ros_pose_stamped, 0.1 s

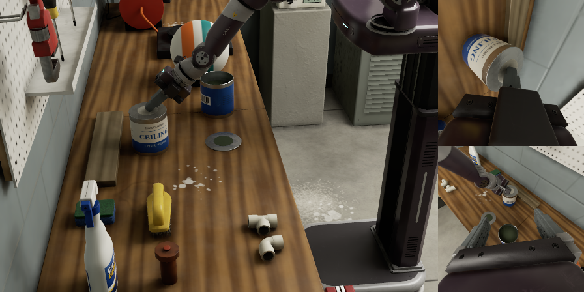R 489 -72 1232, 62 54 -57, 75 -62 23, 94. L 728 155 999, 72 -7 -69, 68 -7 73, 0. Camera 643 1696 1795, -6 -85 -52, -100 8 -2
right_pose: {position: {x: 0.4889, y: -0.0720, z: 1.2320}, orientation: {x: -0.779, y: -0.424, z: -0.451, w: 0.100}}
right_gripper: {position: 0.0940}
left_pose: {position: {x: 0.7277, y: 0.1553, z: 0.9993}, orientation: {x: 0.681, y: 0.616, z: 0.265, w: 0.293}}
left_gripper: {position: 0.0000}

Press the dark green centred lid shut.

right_pose: {position: {x: 0.4892, y: -0.0722, z: 1.2316}, orientation: {x: -0.778, y: -0.424, z: -0.452, w: 0.100}}
left_pose: {position: {x: 0.7232, y: 0.1556, z: 1.0017}, orientation: {x: 0.683, y: 0.617, z: 0.262, w: 0.289}}
